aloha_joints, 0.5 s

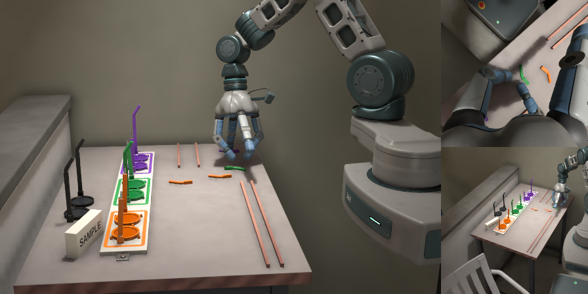R joints 95 -42 31 106 -18 55 -37, 297 -385 33, 1 29 -96, 100 -4 0, 18, tips 0 -19 157, 124 0 138, 0 19 157, -125 0 137. Torso joints 546. Base. Camera 657 936 494, -22 -93 -31, -97 23 0
[1.660, -0.729, 0.537, 1.847, -0.323, 0.963, -0.643, 0.12, 0.000, -0.019, 0.157, 0.124, 0.000, 0.138, 0.000, 0.019, 0.157, -0.125, 0.000, 0.137, 0.546, 0.000, 0.000, 0.000]

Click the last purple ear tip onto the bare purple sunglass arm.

[1.659, -0.765, 0.493, 1.927, -0.321, 0.923, -0.616, 0.12, 0.000, -0.018, 0.157, 0.124, 0.000, 0.138, 0.000, 0.019, 0.157, -0.125, 0.000, 0.138, 0.546, 0.000, 0.000, 0.000]
